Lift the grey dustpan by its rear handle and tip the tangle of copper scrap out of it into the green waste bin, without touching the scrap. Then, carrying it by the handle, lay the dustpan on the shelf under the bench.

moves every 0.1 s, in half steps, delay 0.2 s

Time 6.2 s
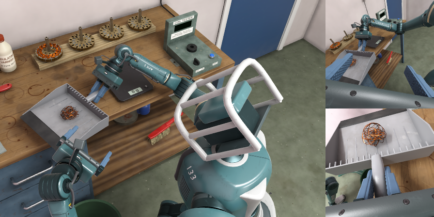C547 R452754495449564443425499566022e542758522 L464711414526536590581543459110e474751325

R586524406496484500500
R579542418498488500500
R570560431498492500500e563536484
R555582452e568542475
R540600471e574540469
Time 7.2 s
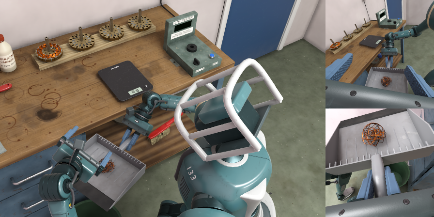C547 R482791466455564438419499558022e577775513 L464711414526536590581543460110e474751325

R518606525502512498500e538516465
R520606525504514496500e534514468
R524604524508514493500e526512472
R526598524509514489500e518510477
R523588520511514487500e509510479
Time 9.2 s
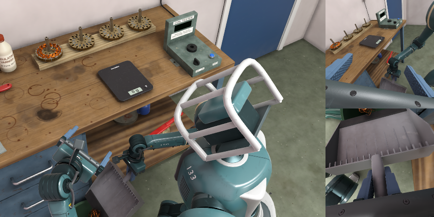C547 R488845469488599491441500581022e568792492 L464711414526536590581543460110e474751325

hold
hold
hold
hold
R509500507496504498500
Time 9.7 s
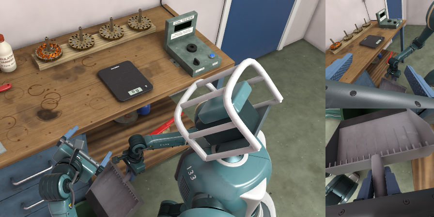C547 R488845469489599491441500581022e567792492 L464711414526536590581543460110e474751325

R517502519489508493500
R533508540483516487500
R542518557479524485500e529490514
R547530577481528487500e535488514
R542540591485530491500e533486516
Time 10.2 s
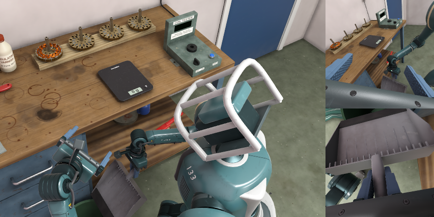C547 R493846475495598483449512585022e570791494 L464711414526535590581543460110e474751325

R529548600494528500500e527488514
R513550605501526512500e521490511
R501546608503524518500e515492507
R492540615506524524500e504496506
R488534617508524526500e496498504
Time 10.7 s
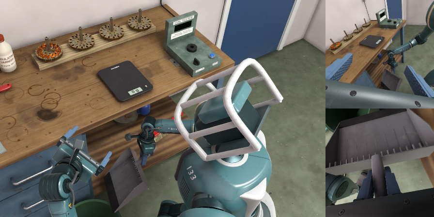C547 R500858501489596476472521594022e578788497 L464711414526536590581543460110e474751325

R484528617510526527500e488500505
R478522618510528531500e482502503
R474516614510528535500e474506500
R471508608513528537500e468508496
R471504598513530537500e462508495
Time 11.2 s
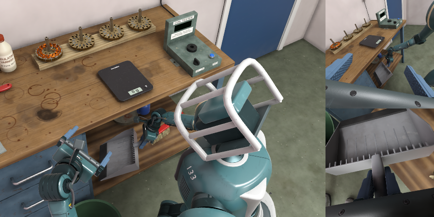C547 R496867532459591488493509599022e576788498 L464711414526536590581543460110e474751325

R472500586512528535500e457508493
R475498572512524533500
R481498549508518526500
R488496529505512516500
R493496513
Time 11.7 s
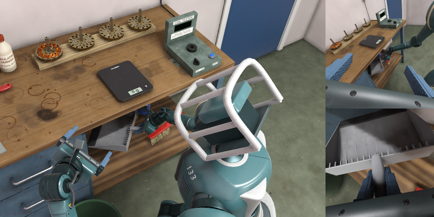C547 R490868556433573511516500599022e566789497 L464711414526536590581543460110e474751325

hold
hold
hold
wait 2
R498496498
hold
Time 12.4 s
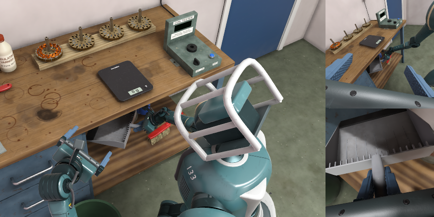C547 R489868558430570514520500598022e562789497 L464711414526536590581543460110e474751325

hold
hold
R500500500 L500502500
R500506500e504512498 L500510500e500510500
R500518500502500504500e506526498 L500522500e500522500
R500530498e506536498 L500532498e500532500
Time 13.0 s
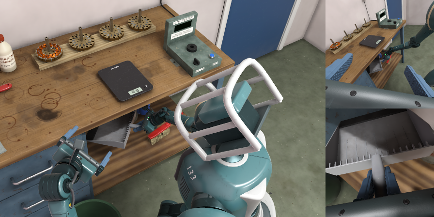C547 R489868558430570514519500598022e562789497 L464711414526536590581543460110e474751325

R500538500500500502500e500540498 L500538498e500540500
R500546500e492542501 L500548500e502546498
R498548500e490542501 L500552500e504548498
R500546500e494542498 L500548500e502546498
R500540500e500542498 L500544500e500544500
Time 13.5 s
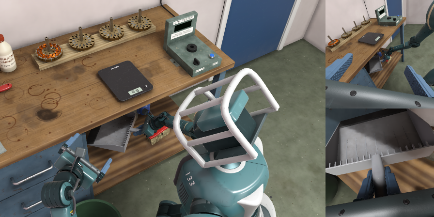C547 R489877558430570514519500598022e562798497 L464720414526535590581543460110e474761325

R500536500e504542498 L502538500e500540500
R500536500e504542498 L502538500e500540500
R500540500e502542498 L500540500e500540500
R500542500e500542498 L500544500e500542500
R498538500e504544498 L500540498e500542500
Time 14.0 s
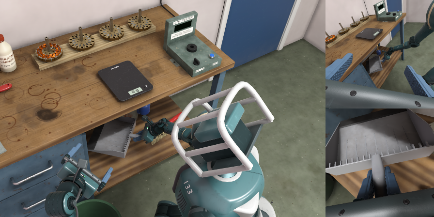C547 R488889558430570514519500598022e561809497 L464732414526535590581543460110e475772325

R500538500e502544498 L500542498e500544500
R500538500e504542498 L500540500e500540500
R500536500e504542498 L500540500e500540500
R500538500e502542498 L500540500e500540500
R500540500e500542498 L500542500e500542500
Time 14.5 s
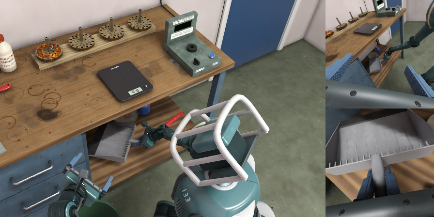C547 R488901558430570514519500598022e561821497 L464744414526535590581543460110e475784325

R498538500e502542498 L500540500e500540500
R500538500e502542498 L500540500e500542500
R500538500e504542498 L500540500e500540500
R500534500e510544497 L500536500e498538502
R500524500e518542497 L500526500e496530504
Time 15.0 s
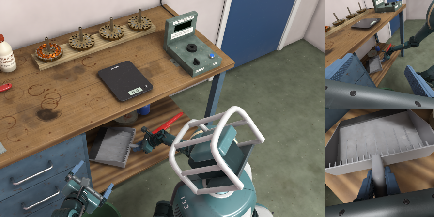C547 R489912558430570514519499598022e561832497 L464755414526535590581543460110e475795325

R500512500e512526497 L502514500e496518502
Re502508498
R500498500
hold
hold
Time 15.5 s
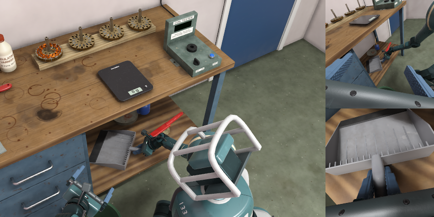C547 R489918558430570514519500598022e563840497 L464761414526536590581543459110e474801325

hold
R498500500500500500533
hold
hold
hold
R502500498
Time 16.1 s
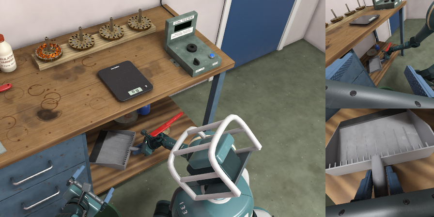C547 R488918558430570514519500598033e562839497 L464761414526536590581543460110e474802325

hold
R504498500
R510490497
R522478497
R538464493
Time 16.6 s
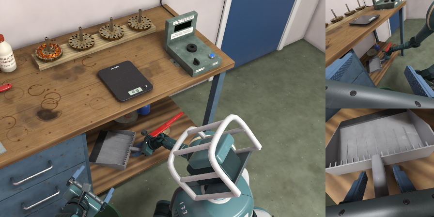C547 R489918558430570514519500598055e563840497 L464761414526536590581543460110e474802325

R551448489
R561436486e599492483
R565432486500500502500e593484482
R565434488e587478484
R557444488e571476487
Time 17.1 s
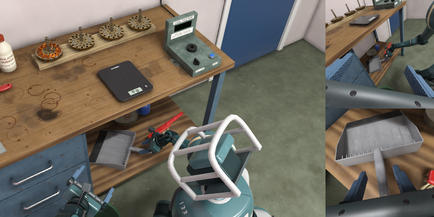C547 R500906556430570514520499598055e583839494 L464761414526535590581543460110e474802325

R540460493e547484491
R522476497e524490494
hold
R502498500
hold
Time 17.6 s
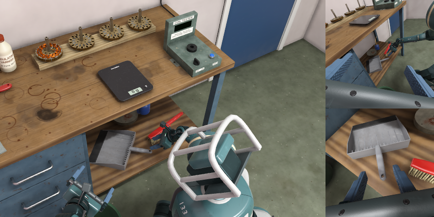C547 R513894553430570514520499598055e600834491 L464761414526536590581543459110e474802325

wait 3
R500502500
hold
R500502500
hold
hold
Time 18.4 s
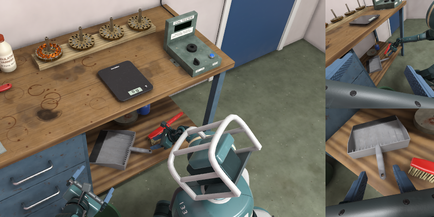C547 R513894553430570514520499598055e600834491 L464761414526536590581543460110e474802325

hold
hold
hold
hold
hold
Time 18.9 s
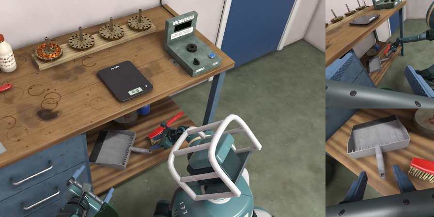C547 R513894553430570514520499598055e600834491 L464761414526536590581543460110e474802325

hold
hold
hold
hold
hold
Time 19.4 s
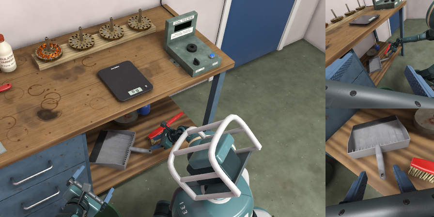C547 R513894553430570514520499598055e600834491 L464761414526536590581543460110e474802325

done
